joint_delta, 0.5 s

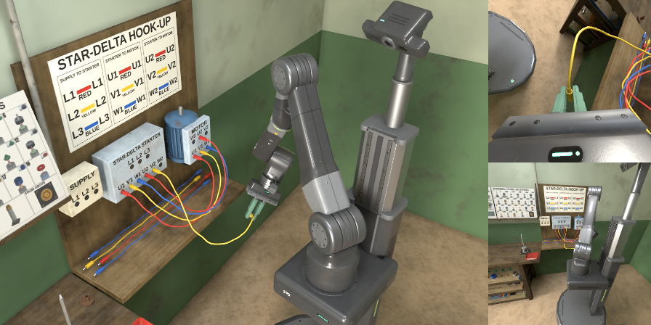R joints 110 42 106 48 46 -13, 12 -356 822, 52 -13 -84, 58 -67 46, 12. Torso joints 437. Base. Camera 939 465 1903, -60 -56 -57, -68 73 0

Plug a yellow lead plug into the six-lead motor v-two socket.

R460305460292546526488 B500500500
